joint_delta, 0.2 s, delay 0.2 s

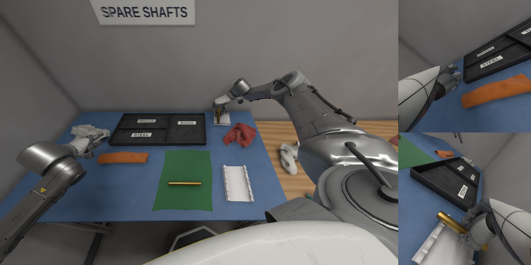R joints 75 50 -124 43 4 53 74, 746 -361 37, 0 0 -100, 37 93 0, 13, tips 16 35 134, 25 64 135, 6 64 135, -12 65 131. L joints 16 51 -26 130 24 -81 50, 572 304 113, 9 0 -100, -100 1 -9, 38, tips 30 -104 102, 29 -155 105, 5 -162 115, -19 -156 105. Torso joints 832. Base. Head -18 48. Camera 132 -25 629, 63 -21 -75, -31 -95 0

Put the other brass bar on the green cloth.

R516513499520491498510487t502521492i498488496m500493498r501496499 L500500500500500500500501t500500500i500500500m500497496 B500500500 E501500
